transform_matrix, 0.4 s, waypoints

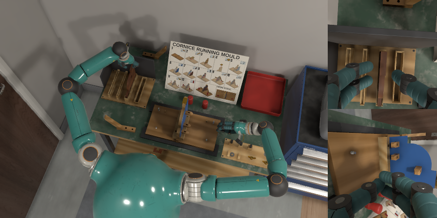R 429 -285 143, -1 85 -53, -1 53 85, 0, tips 0 -5 145, 12 3 147, -12 4 147. L 640 263 193, 25 0 -97, 2 -100 1, 26, tips 0 22 145, 12 -21 147, -12 -21 147. Base. Camera -263 -248 1718, 41 15 -90, 28 -96 -3
right matrix: -1.000 -0.009 -0.005 0.429 -0.009 0.529 0.849 -0.285 -0.005 0.849 -0.529 0.143; gripper: 0.000; thumb: 0.000 -0.005 0.145; index: 0.012 0.003 0.147; middle: -0.012 0.004 0.147
left matrix: 0.967 0.024 0.253 0.640 0.025 -1.000 0.001 0.263 0.253 0.006 -0.967 0.193; gripper: 0.026; thumb: 0.000 0.022 0.145; index: 0.012 -0.021 0.147; middle: -0.012 -0.021 0.147
base: 0.000 0.000 0.000

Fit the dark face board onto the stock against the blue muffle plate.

right matrix: -1.000 -0.008 -0.005 0.429 -0.009 0.531 0.848 -0.285 -0.004 0.848 -0.531 0.143; thumb: 0.000 -0.004 0.144; index: 0.012 0.002 0.146; middle: -0.012 0.002 0.146
left matrix: 0.966 0.020 0.257 0.641 0.021 -1.000 -0.001 0.262 0.257 0.006 -0.966 0.190; index: 0.012 -0.020 0.147; middle: -0.012 -0.020 0.147
